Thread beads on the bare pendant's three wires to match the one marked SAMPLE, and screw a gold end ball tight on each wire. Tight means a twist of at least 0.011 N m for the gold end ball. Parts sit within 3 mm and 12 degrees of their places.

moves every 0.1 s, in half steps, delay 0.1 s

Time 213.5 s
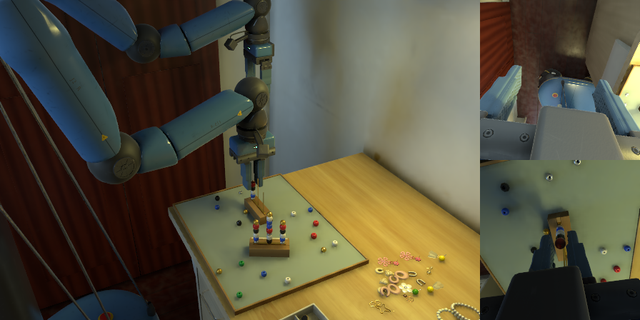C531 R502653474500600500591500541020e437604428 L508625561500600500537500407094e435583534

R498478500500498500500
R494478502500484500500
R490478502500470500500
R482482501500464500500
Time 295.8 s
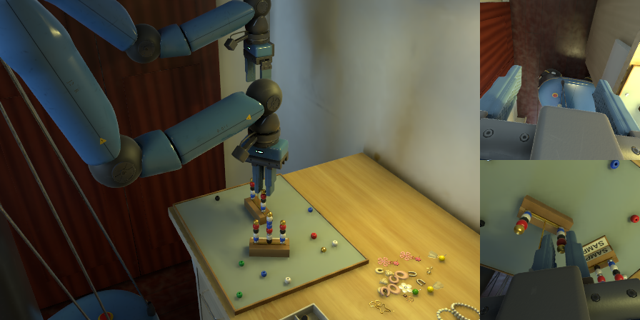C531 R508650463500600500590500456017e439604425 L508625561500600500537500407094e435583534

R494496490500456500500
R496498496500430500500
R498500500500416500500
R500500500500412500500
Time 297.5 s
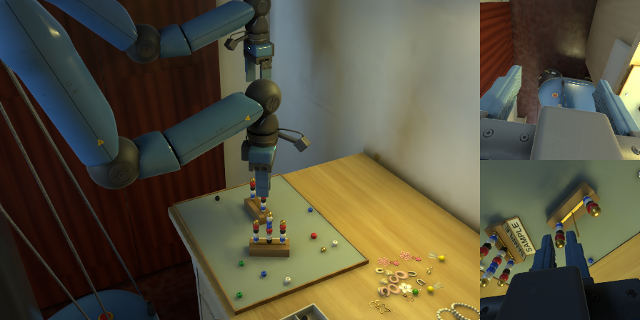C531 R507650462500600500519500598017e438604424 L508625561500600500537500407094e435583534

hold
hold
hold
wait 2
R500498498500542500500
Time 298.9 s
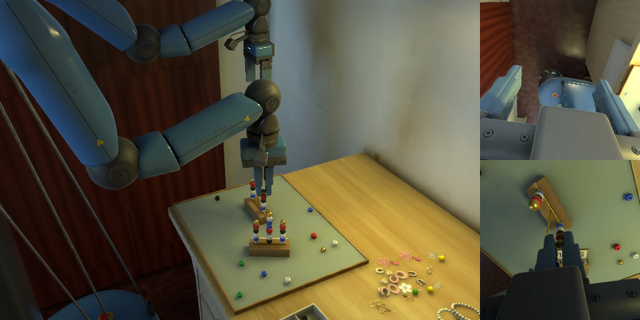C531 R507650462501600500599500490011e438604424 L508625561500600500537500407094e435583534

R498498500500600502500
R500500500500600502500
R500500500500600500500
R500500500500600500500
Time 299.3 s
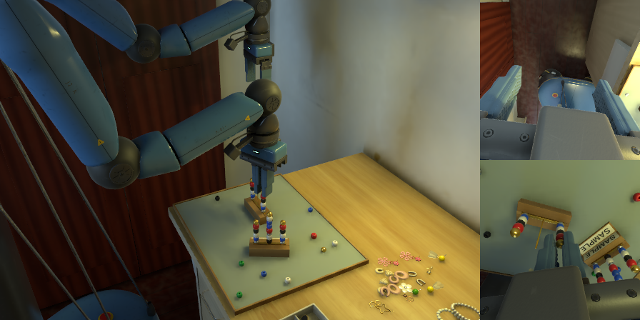C531 R507650462500600500564500423011e438604424 L508625561500600500537500407094e435583534

R500500500500600500500
R500500500500600500500
R498500500500600500500
R498500500500600500500
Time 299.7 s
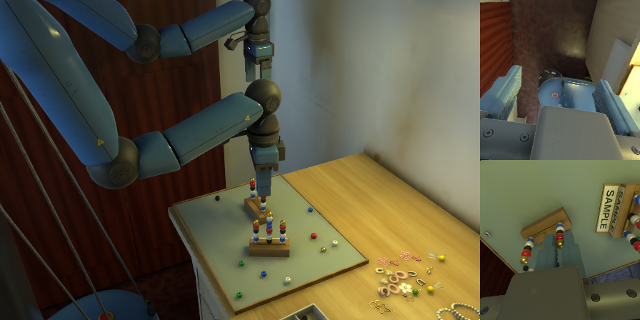C531 R507650462500600500502500400011e438604424 L508625561500600500537500407094e435583534

R500500500500600500500
R500500500500600500500
R500500500500600500500
R500500500500600500500
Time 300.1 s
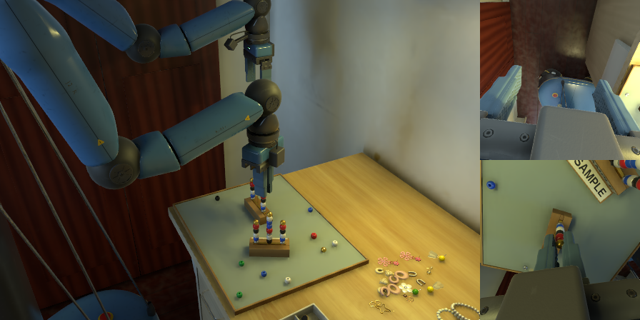C531 R507650461500600500432500427011e438604424 L508625561500600500537500407094e435583534

R498500500502600500500
R498500502502600500500
R500500502500600500500
R500500500500600500500
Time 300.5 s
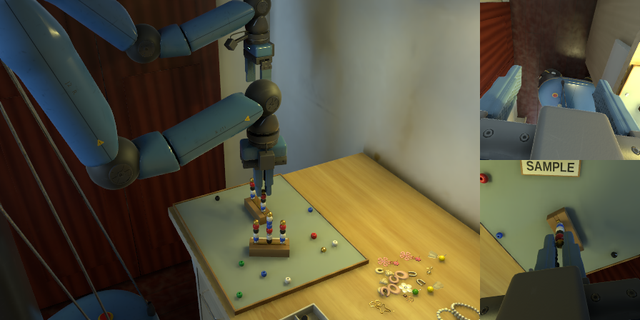C531 R507650462500600500400500495011e438604424 L508625561500600500537500407094e435583534

R500500500500600500500
R500500500500600500500
R500500500500594500506
R500500500500558500500
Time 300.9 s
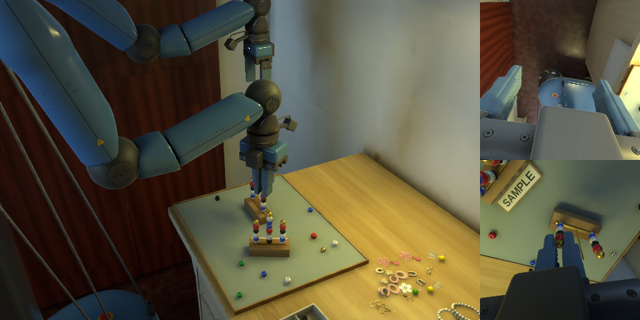C531 R507650462500600500424500565011e438604424 L508625561500600500537500407094e435583534

hold
hold
hold
hold
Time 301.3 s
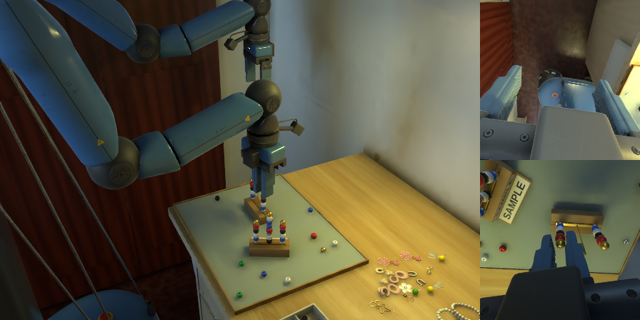C531 R507650462500600500436500577017e438604424 L508625561500600500537500407094e435583534

hold
R498498500
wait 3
R500500500500486500500
R500498500500466500500
R500498500500434500500
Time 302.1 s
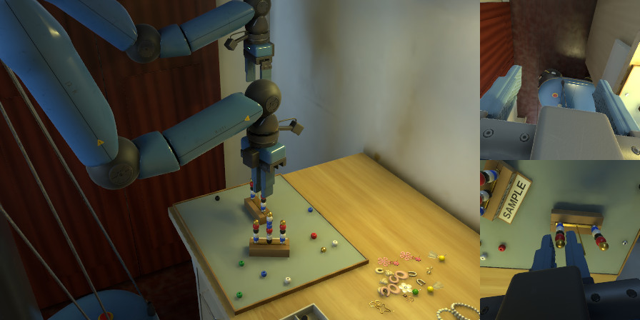C531 R507650462500600500433500574017e438604424 L508625561500600500537500407094e435583534

R500500500500408500500
R500500500500398500500
R500498500500396500500
R500498500500394500500
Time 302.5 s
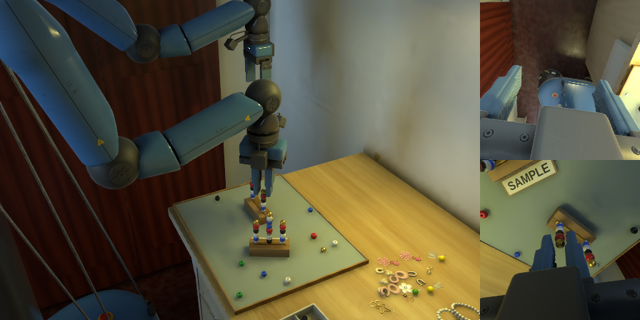C531 R507650462500600500401500510017e438604424 L508625561500600500537500407094e435583534

R500500500500394500500
R500500500500394500500
R498500500500396500500
R498500500500396500500
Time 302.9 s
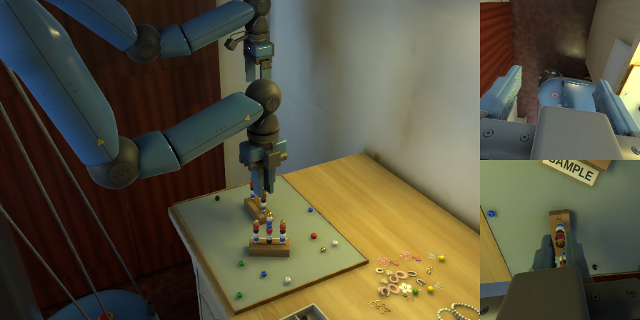C531 R507650462500600500418500443017e438604424 L508625561500600500537500407094e435583534

R500500500500396500500
R500498500500394500500
R500498500500394500500
R500500500500396500500
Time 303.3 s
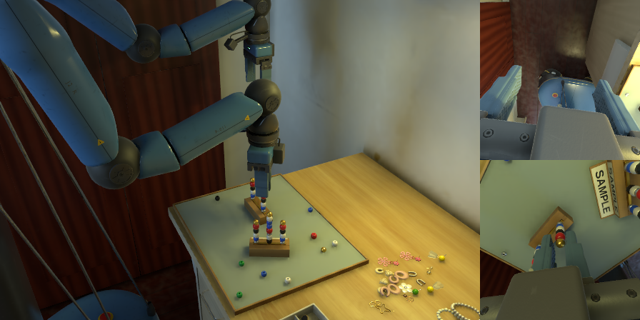C531 R507650462500600500485500401017e438604424 L508625561500600500537500407094e435583534

R500500500500396500500
R500500498500394500500
R500500498500396500500
R498500500500396500500
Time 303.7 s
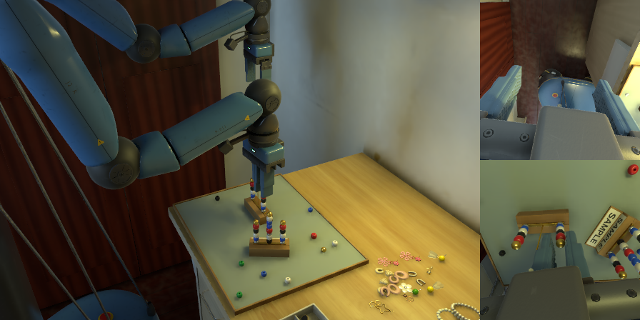C531 R507650462500600500561500421017e438604424 L508625561500600500537500407094e435583534

R498498500500394500500
R500498500500394500500
R500500500500396500500
R500500500500396500500
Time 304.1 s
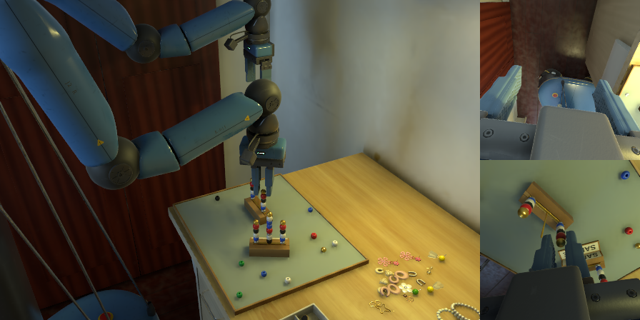C531 R507650462500600500600500500017e438604424 L508625561500600500537500407094e435583534

R500500500500394500500
R500498500500396498500
R500498500500396498500
R498500500500394500500
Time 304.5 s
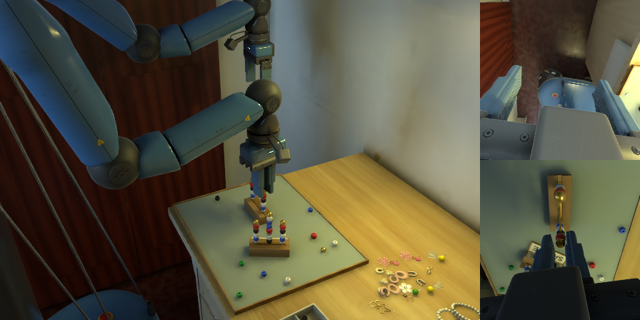C531 R507650462500600500576500565017e438604424 L508625561500600500537500407094e435583534

R500500500500402500500
R500500500500440500500
R500500500500480500500
hold
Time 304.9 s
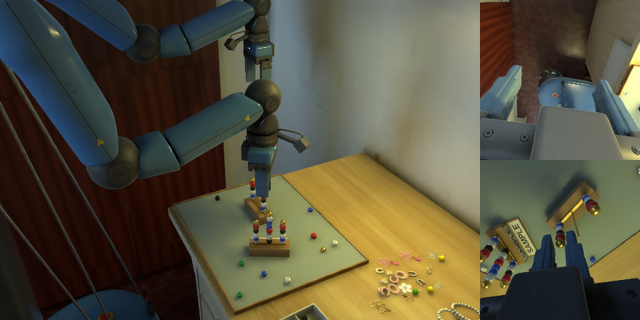C531 R507650462500600500520500598017e438604424 L508625561500600500537500407094e435583534

R500498500500500500492
hold
hold
hold
hold
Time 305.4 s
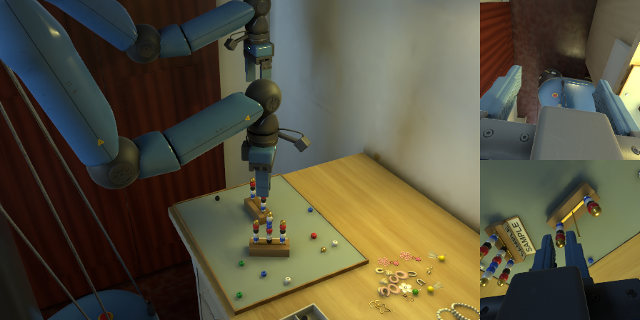C531 R507650462500600500519500598011e438604424 L508625561500600500537500407094e435583534

hold
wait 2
R498500500500544500500
R500500500500586500500
R500500500500598500500
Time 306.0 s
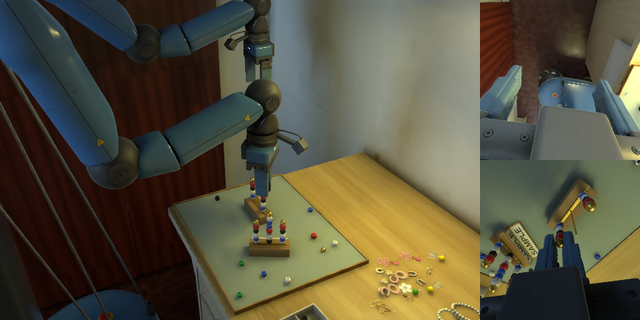C531 R507650462500600500541500591011e438604424 L508625561500600500537500407094e435583534

R500500500500600500500
R500500500500600500500
R500500500500600500500
R498500500500600500500
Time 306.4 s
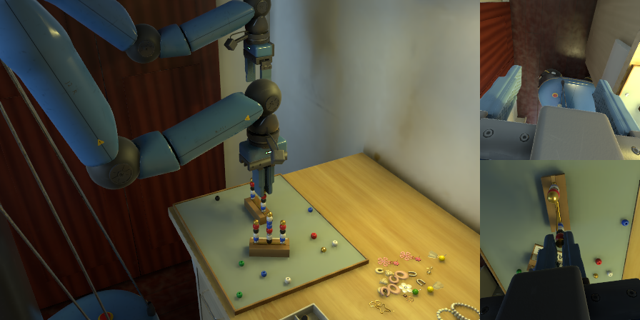C531 R507650462500600500593500537011e438604424 L508625561500600500537500407094e435583534

R498500500500600500500
R500500500500600500500
R500500500500600500500
R500500500500600500500
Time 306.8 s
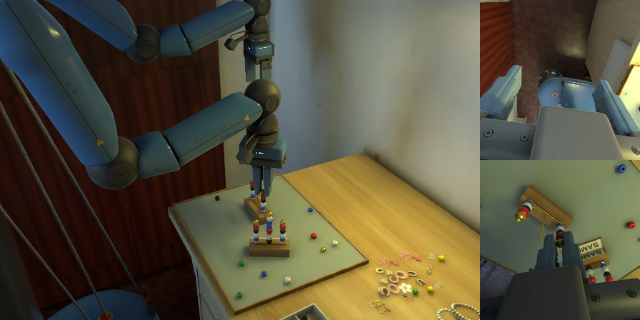C531 R507650462500600500592500462011e438604424 L508625561500600500537500407094e435583534

R500500500500600500500
R500500500500600500500
R500500500502600500500
R500500500502600500500
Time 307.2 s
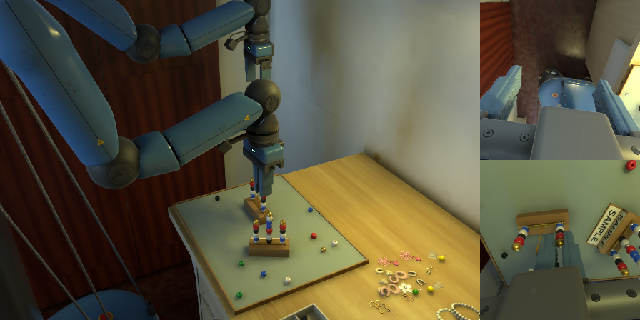C531 R507650462500600500540500408011e438604424 L508625561500600500537500407094e435583534

R498500500500600500500
R500500500500600500500
R500500500500600500500
R500500500500600500500
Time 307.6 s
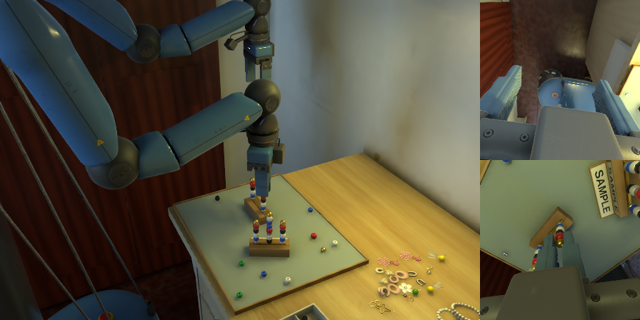C531 R507650462500600500464500407011e438604424 L508625561500600500537500407094e435583534

R500500500500600500500
R500500500502600500500
R500500500502600500500
R498500500500600500500
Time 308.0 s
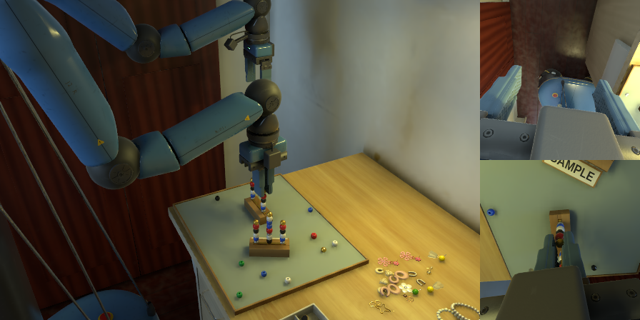C531 R507650462500600500406500467011e438604424 L508625561500600500537500407094e435583534

R498500500500600500500
R500500500500600500500
R500500500500600500500
R500500500500600500500
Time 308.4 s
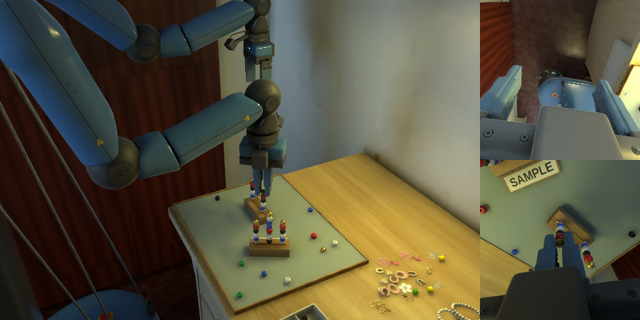C531 R507650462500600500406500533011e438604424 L508625561500600500537500407094e435583534

R500500500500592500506
R500500500500556500500
R500500500500520500500
hold
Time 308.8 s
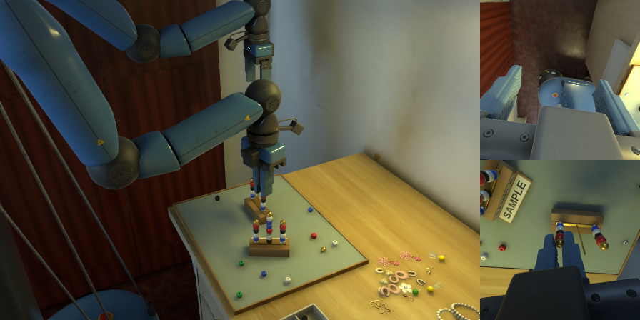C531 R507650462500600500436500577011e438604424 L508625561500600500537500407094e435583534

hold
hold
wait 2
R498500500500484500500
R498498500500464500500
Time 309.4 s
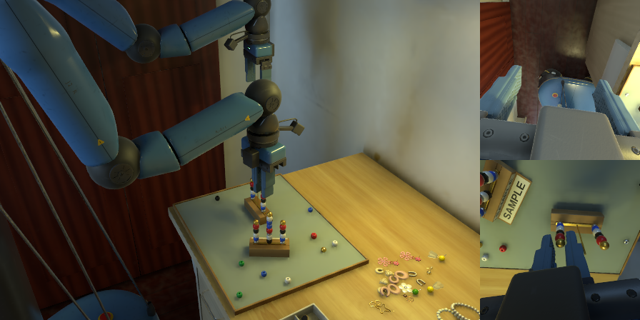C531 R507650462500600500436500577017e438604424 L508625561500600500537500407094e435583534

R500498500500434500500
R500500500500408500500
R500500500500396500500
R500500500500392500500
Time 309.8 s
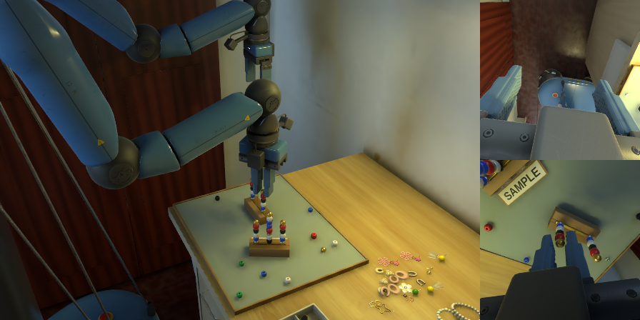C531 R507650462500600500408500539017e438604424 L508625561500600500537500407094e435583534

R500498500500392500500
R500498500500394500500
R500500500500394500500
R500500500500394500500
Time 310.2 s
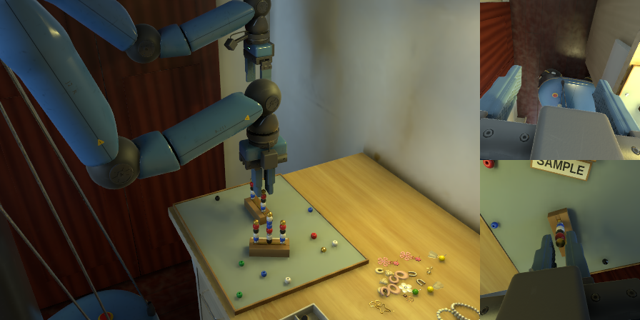C531 R507650462500600500409500459017e438604424 L508625561500600500537500407094e435583534

R498500498500394500500
R498500498500392500500
R500500500500392500500
R500498500500394500500
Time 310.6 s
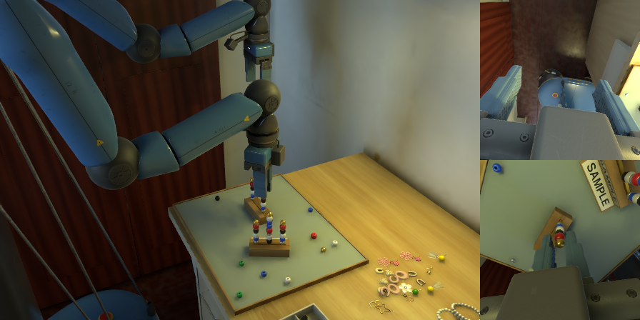C531 R507650461500600500469500405017e438604424 L508625561500600500537500407094e435583534

R500498500500394500500
R500500500500394500500
R500500500500394500500
R500498500500392500500
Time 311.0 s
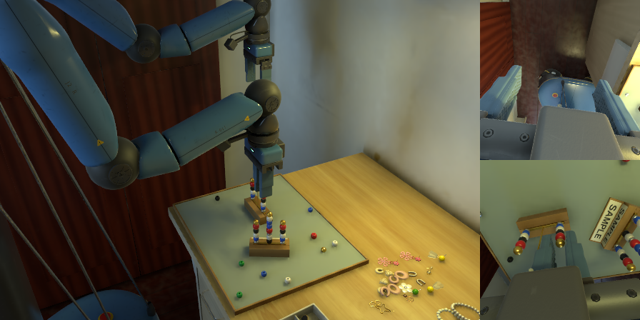C531 R507650462500600500548500412017e438604424 L508625561500600500537500407094e435583534

R500498500500392500500
R500500500500394500500
R500500500500394498500
R500500500500394498500
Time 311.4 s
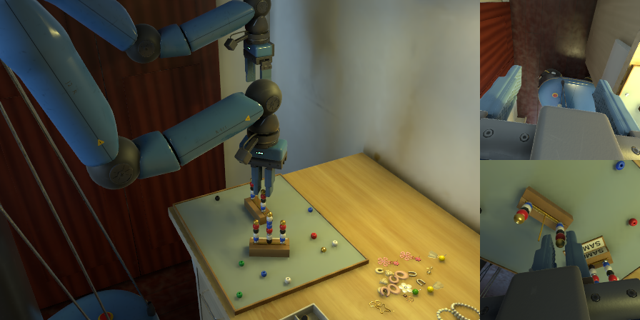C531 R507650462500600501599500486017e438604424 L508625561500600500537500407094e435583534

R498500500498394500500
R498500500498394500500
R500498500500392500500
R500498500500392500500
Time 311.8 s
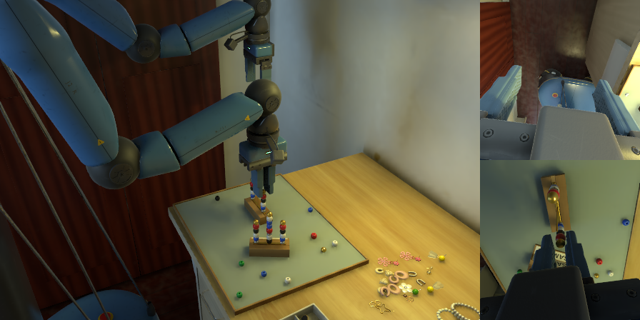C531 R507650462500600500578500563017e438604424 L508625561500600500537500407094e435583534

R500500500500394500500
R500500500500394500500
R500500500500394500500
R500498500500402500500
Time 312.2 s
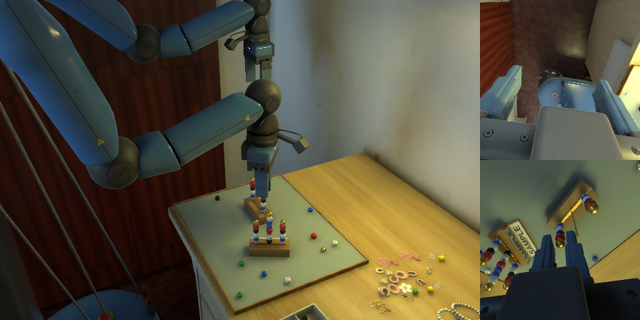C531 R507650462500600500517500599017e438604424 L508625561500600500537500407094e435583534

R498498500502438500500
hold
R500500498500498500500
R500500500500500500492
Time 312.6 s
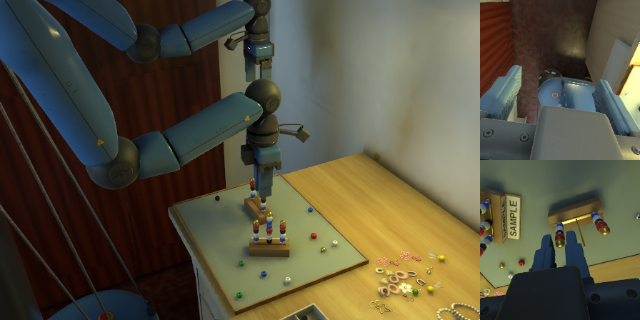C531 R507650462500600500470500595017e438604424 L508625561500600500537500407094e435583534

R500500500
hold
hold
hold
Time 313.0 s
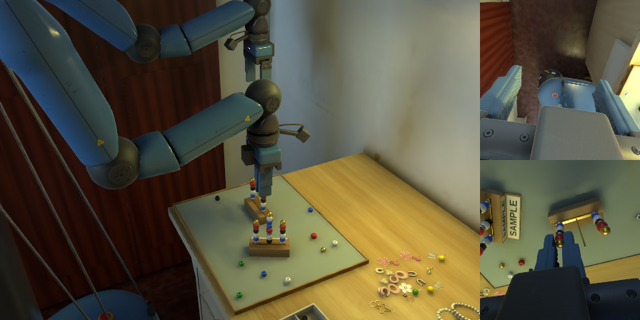C531 R507650462500600501470499595011e438604424 L508625561500600500537500407094e435583534

hold
R500500500500546500500
R500500500500592500500
R500500500500606500500
R500500500500608500500
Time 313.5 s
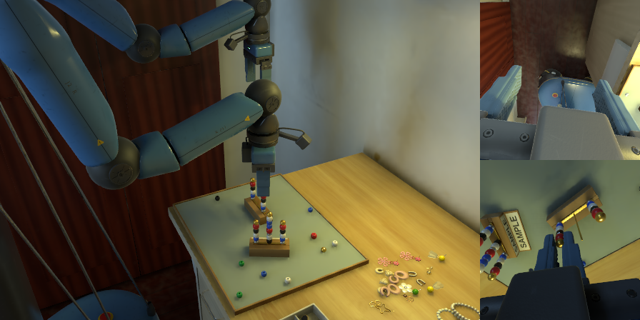C531 R507650462500600501525499597011e438604424 L508625561500600500537500407094e435583534

R500500500500608500500
R498500500500608500500
R498500500500608500500
R500500500500608502500
